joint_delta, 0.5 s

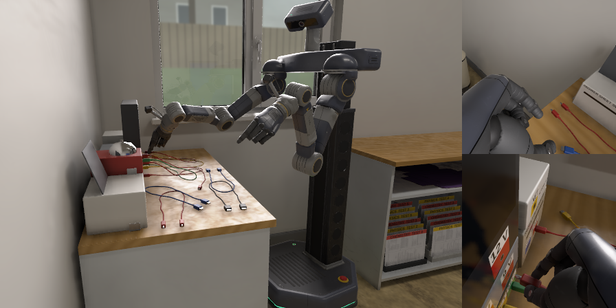R joints 11 61 -45 48 -7 -97 128, 684 -287 863, 46 -10 -88, -23 -97 -1, 2, tips 17 35 125, 16 58 126, 6 45 63, -10 43 56, -22 42 51. L joints -1 27 20 122 5 -92 47, 526 266 995, 56 -47 -68, -65 -76 -1, 18, tips 15 -24 124, 15 -71 125, 6 -43 74, -10 -40 66, -21 -39 60. Torso joints 521. Base. Camera 1000 1097 1175, -45 -86 -23, -89 46 0

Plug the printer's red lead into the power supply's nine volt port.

R509491494506492534495498t502512497i502488496m500500500r500500500l501500500 L500500500500500500500501t500500500i500500500m500500500r500500499l500500500 B500500500
